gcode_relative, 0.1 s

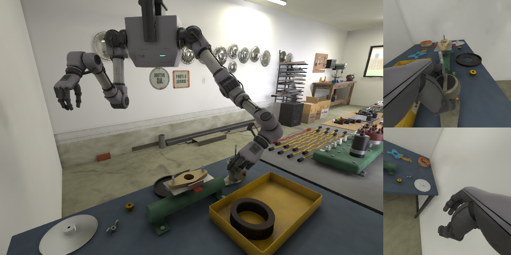R 409 -271 326, 0 0 -100, 100 0 0, 36, tips 15 21 124, 23 72 126, 5 72 125, -11 40 66, -27 38 59. L 425 433 70, -20 -45 -87, -85 52 -8, 43, tips 15 -20 123, 24 -80 125, 5 -75 125, -12 -43 56, -28 -40 50. Base. Camera 1142 325 466, -95 -10 -30, -10 99 -1

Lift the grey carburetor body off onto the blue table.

T2 G91 G1 X0.0 Y0.0 Z0.0 A0.0 B0.0 C0.0 S44.1
T2 M100 (thumb) -0.3 3.4 0.2
T2 M100 (index) 0.0 -2.2 0.0
T2 M100 (middle) 0.0 -2.2 0.0
